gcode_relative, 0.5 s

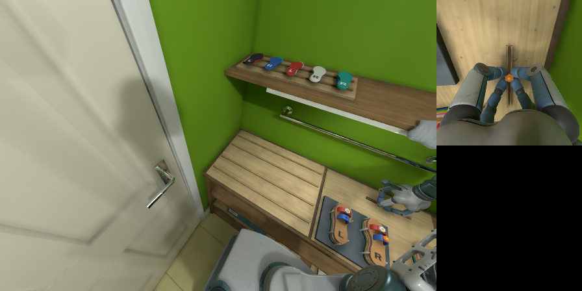R 629 -329 791, 9 0 -100, 70 -72 6, 18, tips 0 -18 157, 18 0 158, 0 18 158, -18 0 158. Base. Camera 4 205 1497, 53 35 -77, 55 -83 0

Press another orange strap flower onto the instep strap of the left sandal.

G91 G1 X0.0 Y-0.2 Z-0.3 A0.0 B0.0 C0.0 S0.2
M100 (thumb) 0.0 6.0 -3.7
M100 (index) -11.1 0.0 -5.9
M100 (middle) 0.0 -10.9 -6.4
M100 (ring) 10.2 0.0 -6.5
